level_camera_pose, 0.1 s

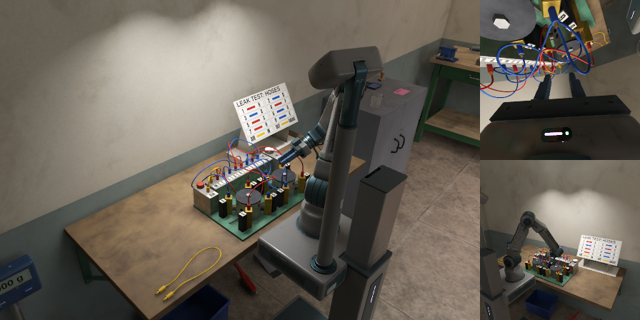R 194 871 1435, -81 52 -28, 19 -22 -96, 36. Base. Camera 1094, 1 52 86, 100 -1 0
R549718609419552472519478404036 B500500500

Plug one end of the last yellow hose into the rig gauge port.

R533717608420551468512462408036
